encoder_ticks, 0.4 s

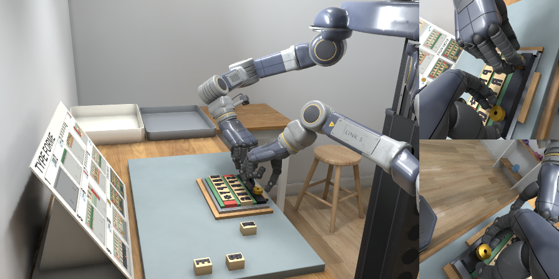R joints 40 69 -91 89 107 -73 -72, 398 -57 76, -2 6 -100, -42 90 6, 28, tips 15 25 124, 24 68 125, 6 69 126, -10 40 66, -22 39 59. L joints 53 56 -103 122 30 -66 34, 396 55 76, 9 1 -100, -77 64 -6, 28, tips 15 -25 124, 24 -68 125, 6 -68 125, -10 -40 66, -22 -39 59. Torso joints 586. Base. Camera 756 858 518, -25 -90 -35, -97 26 3
2505,2828,1010,3061,3261,1217,1229,28,15,25,124,24,68,125,6,69,126,-10,40,66,-22,39,59,2648,2680,880,3439,2387,1303,2432,28,15,-25,124,24,-68,125,6,-68,125,-10,-40,66,-22,-39,59,586,0,0,2048

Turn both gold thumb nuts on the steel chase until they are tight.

2238,2895,1005,2837,3306,927,756,28,15,25,124,24,68,125,6,68,126,-10,40,66,-21,39,60,2422,2474,985,3401,2036,891,2856,28,15,-25,124,24,-68,125,6,-69,125,-10,-40,65,-21,-40,59,587,0,0,2048
